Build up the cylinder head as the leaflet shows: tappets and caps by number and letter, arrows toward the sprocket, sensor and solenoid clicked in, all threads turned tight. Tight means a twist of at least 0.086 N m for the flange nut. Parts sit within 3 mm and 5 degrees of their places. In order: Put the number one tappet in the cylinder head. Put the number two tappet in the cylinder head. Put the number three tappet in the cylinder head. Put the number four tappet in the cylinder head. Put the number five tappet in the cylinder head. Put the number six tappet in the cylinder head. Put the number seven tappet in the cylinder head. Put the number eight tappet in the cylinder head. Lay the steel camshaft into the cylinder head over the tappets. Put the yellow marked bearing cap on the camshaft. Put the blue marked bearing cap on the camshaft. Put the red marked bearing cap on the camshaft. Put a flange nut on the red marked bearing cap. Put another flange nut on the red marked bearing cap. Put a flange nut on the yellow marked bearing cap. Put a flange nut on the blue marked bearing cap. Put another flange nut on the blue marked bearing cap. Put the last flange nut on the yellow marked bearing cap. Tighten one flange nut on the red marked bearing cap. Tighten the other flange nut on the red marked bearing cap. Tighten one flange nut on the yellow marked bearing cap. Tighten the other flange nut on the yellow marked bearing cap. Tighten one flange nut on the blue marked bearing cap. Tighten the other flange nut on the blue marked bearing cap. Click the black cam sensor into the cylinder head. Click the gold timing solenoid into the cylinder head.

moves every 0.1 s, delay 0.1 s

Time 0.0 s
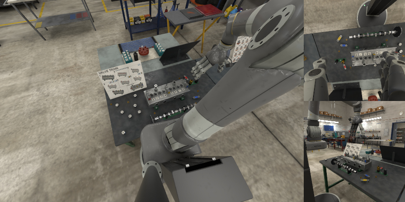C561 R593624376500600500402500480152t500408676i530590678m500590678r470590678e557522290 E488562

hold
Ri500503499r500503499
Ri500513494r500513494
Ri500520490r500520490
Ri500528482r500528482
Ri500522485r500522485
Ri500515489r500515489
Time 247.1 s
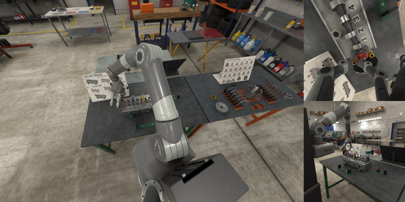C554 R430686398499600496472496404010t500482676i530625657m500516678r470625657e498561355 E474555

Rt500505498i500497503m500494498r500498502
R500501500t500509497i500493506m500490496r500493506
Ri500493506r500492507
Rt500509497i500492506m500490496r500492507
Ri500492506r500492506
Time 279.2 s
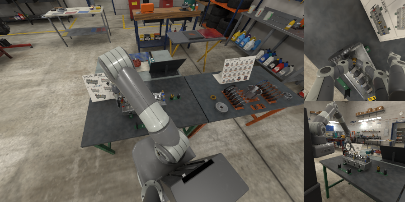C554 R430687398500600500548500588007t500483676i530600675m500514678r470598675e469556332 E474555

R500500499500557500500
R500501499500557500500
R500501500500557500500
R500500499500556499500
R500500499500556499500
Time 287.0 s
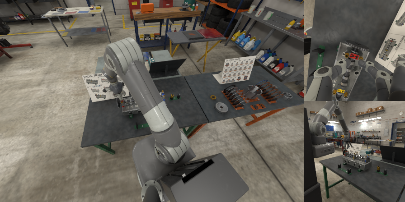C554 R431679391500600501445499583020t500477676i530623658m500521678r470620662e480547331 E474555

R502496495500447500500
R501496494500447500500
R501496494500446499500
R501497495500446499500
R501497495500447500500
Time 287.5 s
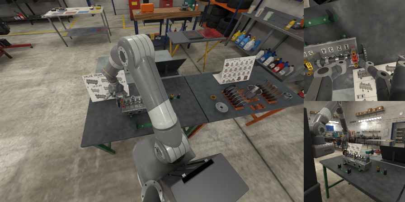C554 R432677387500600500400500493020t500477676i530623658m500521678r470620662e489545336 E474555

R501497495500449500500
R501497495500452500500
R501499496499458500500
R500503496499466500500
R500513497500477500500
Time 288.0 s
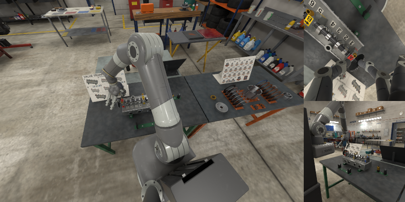C554 R433675385500600500448500415020t500477676i530623658m500521678r470620662e496545340 E474555

R500521498500486500500
R500520499500493500500
R500514501
R501507500500500500500
hold
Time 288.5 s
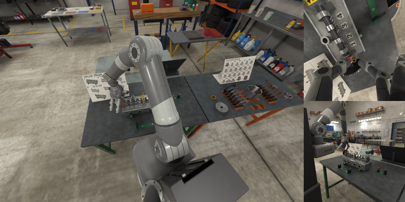C554 R433684384500600500471500404020t500477676i530623658m500521678r470620662e496550344 E474555

R500500500
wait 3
R500502500500499500500
R500505500500498500500
R500505500500497500500
R500504499t500504500m500496500r500505495
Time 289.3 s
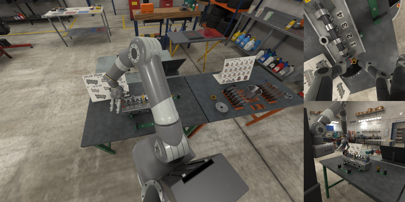C554 R433686384500600500473500404020t500477676i530623658m500521678r470620662e495550345 E474555

R500502499500499500500t500505500m500495500
Rm500495500
Rt500501500m500495500
Rt500499500m500495500
Rm500495500
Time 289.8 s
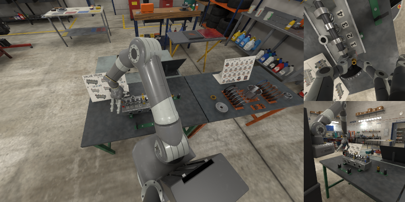C554 R433686384500600500475500403012t500480676i530623658m500515678r470619662e495551345 E474555

Rt500502499m500498499
Rt500506498i500499500m500495497r500504497
Rt500509497i500496503m500491496r500499500
Rt500509497i500492506m500489495r500495504
Ri500493505r500492506
R500500500i500495503r500492506
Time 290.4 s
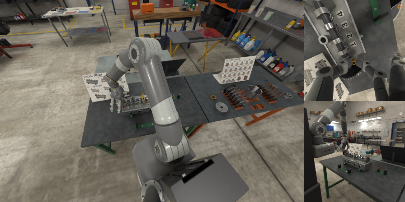C554 R433686384500600500475500403008t500482676i530613667m500513678r470617663e495551345 E474555

R500500500500504500500i500498501r500492506
R500500500499523501500i500501499r500492505
R500500500498544501500i500503498r500492505
R501500501497553502500
R501500501497554504500r500495503
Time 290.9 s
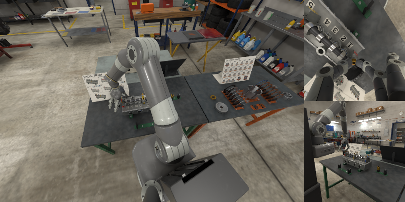C554 R433687384498600498434497425008t500482676i530604673m500513678r470605672e494550344 E474555

R501499500498554504500
R501499499499554503500
R501500499499553501500
R500499499500552500500
R500500499500552499500
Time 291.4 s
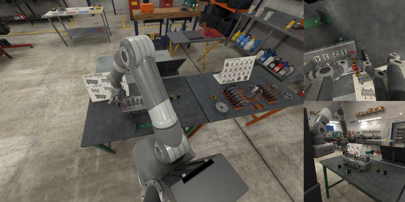C554 R433687384492600501402492519008t500482675i530605672m500514678r470601674e489547337 E474555

R500499499499553498500
R499499500497554497500
R499500500496554497500
R500499500496554498500
R500499500498554499500
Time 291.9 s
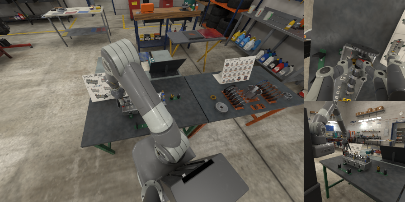C554 R433687384499600501467498594008t500482675i530605672m500514678r470601674e477547328 E474555

R500500500499554500500
R500499500500553500500
R500499500500554500500
R500500499500554500500
R501499499500554500500
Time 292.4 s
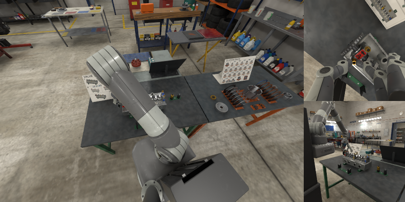C554 R433687384500600500565500576008t500482675i530605672m500514678r470601674e468549322 E474555

R500499499500553500500
R500500499500553500500
R500500499500554500500
R500499499500554500500
R500499499500552499500t500505498i500503498m500490496r500499500
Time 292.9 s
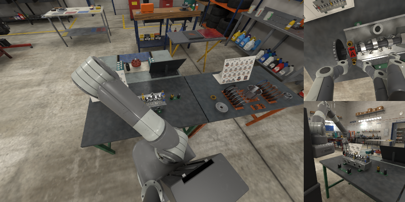C554 R433687384499600500598500481008t500482675i530605672m500514678r470601674e458553313 E474555

R500499500500534499500t500502500i500501499m500496499
R500499500501514500500t500499500i500501500m500501500r500501500
Rt500498500m500502500r500501500
R500500500500500500500t500497500i500502499m500503500
Rt500497500
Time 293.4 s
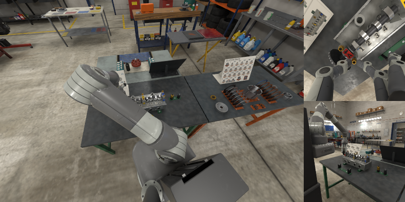C554 R433686384500600500581500442012t500481676i530604673m500516678r470602674e453556308 E474555

Rt500498500i500501500m500503500r500501499
R501500500500497500500i500507495r500509494
R501500500500478500500i500513491m500502500r500513492
R501499500500456500500i500510493r500514490
R501498501500445500500i500515488r500512491
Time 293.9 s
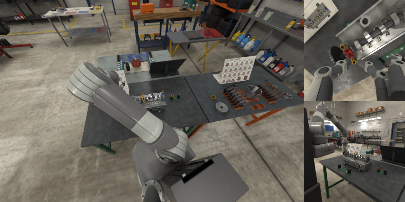C554 R433687384500600500593500463018t500478676i530611668m500519678r470611668e455555310 E474555

R500499501500443500500i500510492r500506495
R499499500500444500500t500499500i500509492
R500500500500444500500i500505496r500506495
R500500500500443500500i500504496
R500499501500443500500i500504496r500505496
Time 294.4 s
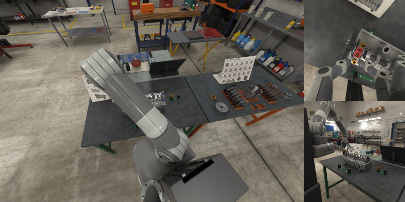C554 R433686384500600500575500566019t500478676i530622660m500520678r470617663e464550319 E474555

R500499501500444500500i500502498r500505496
R500500500500444500500r500505496
R500500499500444500500r500505496
R500500499502444500500
R500500499504444502500
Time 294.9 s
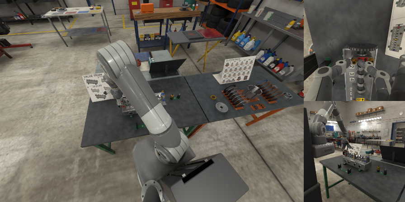C554 R433686384500600501475499597019t500478676i530624657m500520678r470623658e474547326 E474555

R501500499504444503500
R502500500503446503500r500502498
R501500501501448502500
R500500501500449500500
R500500500500449500500
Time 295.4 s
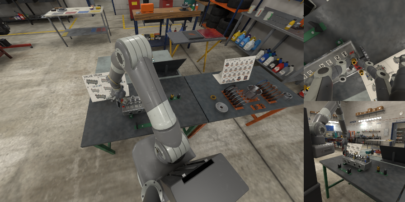C554 R433686384492600503404492526019t500478676i530624657m500520678r470623659e486545334 E474555

R500500500500448499500r500503497
R500500500500446498500
R499500500501445497500e504508511
R499501499503444496500
R499501499504444497500t500505500m500494500r500502498
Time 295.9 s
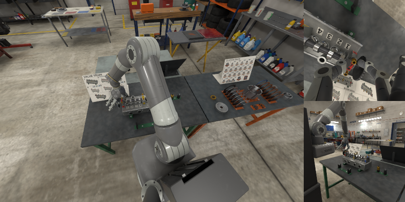C554 R433686384497600498429496429019t500478676i530624657m500520678r470622659e493549343 E474555

R501501500503445498500
R501501500501456499500t500505500m500494500
R500500500500477500500t500499500m500494500
R500500500500503500500t500502499m500496498
R500500500500531500500t500505498i500496503m500492496r500501499
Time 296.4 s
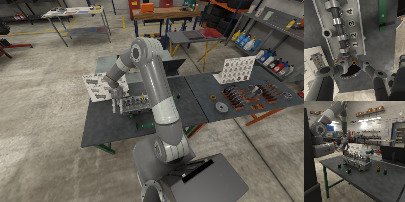C554 R433687384500600500495500400011t500480676i530624657m500514679r470621660e497552346 E474555

R500500500499549501500t500509497i500493506m500489495r500496503
R500500501497556502500i500492506m500489495r500493506
R501500501496557503500i500492506m500489495r500492506
R501499500497556504500i500492506r500494504
R501499500498555504500i500492505m500488495r500495503
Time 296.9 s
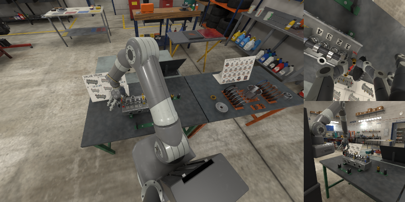C554 R433687384495600497415495447008t500482676i530615664m500514678r470612667e493550343 E474555

R500500500499554502500i500492505r500494504
R500499499500552500500i500492505r500493504
R500499499500551500500i500492505
R500500499500551500500i500492505r500496502
R500499500498553498500i500491504r500496502
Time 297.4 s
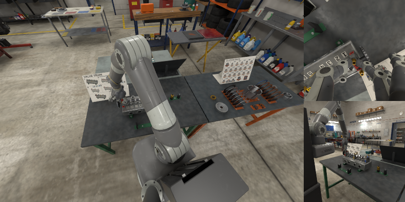C554 R433687384493600503411492545008t500482676i530603672m500514678r470603673e486546334 E474555

R499499501496555496500r500496502
R499500501496556497500
R500499501497557498500i500498501r500496502
R501499500498557499500
R501500500500556500500
